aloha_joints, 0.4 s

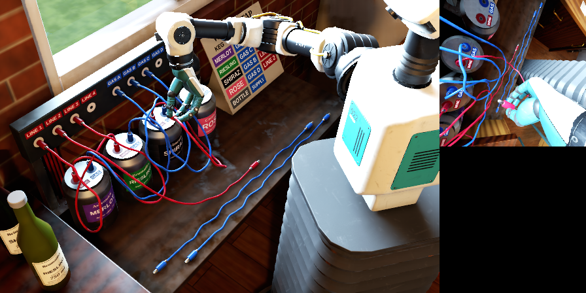R joints 14 65 99 -96 106 -6, 385 -354 339, 55 41 -73, -77 -9 -63, 10, tips 14 35 124, 22 59 127, 4 61 125, -13 55 122, -27 54 109. Torso joints 452. Base. Camera 487 582 1187, -16 -68 -72, -97 23 1
[0.239, 1.143, 1.725, -1.670, 1.846, -0.102, 0.11, 0.014, 0.035, 0.124, 0.022, 0.059, 0.127, 0.004, 0.061, 0.125, -0.013, 0.055, 0.122, -0.027, 0.054, 0.109, 0.452, 0.000, 0.000, 0.000]

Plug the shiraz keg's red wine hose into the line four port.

[0.225, 1.160, 1.727, -1.655, 1.829, -0.103, 0.00, 0.017, 0.054, 0.117, 0.020, 0.045, 0.121, 0.004, 0.055, 0.122, -0.013, 0.052, 0.121, -0.027, 0.054, 0.109, 0.452, 0.053, 0.038, -0.033]
